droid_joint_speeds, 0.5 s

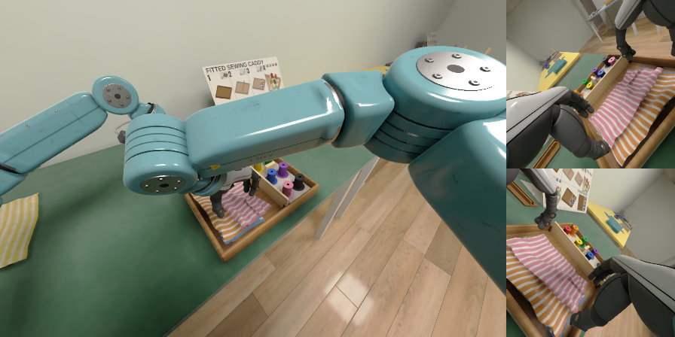R joints 125 -7 -95 98 -96 111 -38, 464 40 891, 1 0 -100, 75 -66 1, 70, tips 15 5 124, 21 89 125, 4 90 125. L joints 97 45 -66 92 94 -71 -16, 602 165 892, 0 0 -100, -48 88 0, 60, tips 15 -9 124, 21 -84 125, 4 -85 125. Torso joints 141. Base. Head 0 42. Camera 230 0 1198, 74 0 -67, 0 -100 0

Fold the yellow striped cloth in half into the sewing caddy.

[0.02, 0.02, 0.01, 0.00, 0.00, -0.01, -0.05, 0.29, 0.000, 0.006, 0.000, 0.000, -0.006, 0.000, 0.000, -0.006, 0.000, 0.02, -0.01, 0.00, -0.02, -0.02, -0.01, 0.05, 0.39, 0.000, -0.008, 0.000, 0.000, 0.005, 0.000, 0.000, 0.006, -0.001, 0.000, 0.000, 0.000, 0.000, 0.00, 0.00]
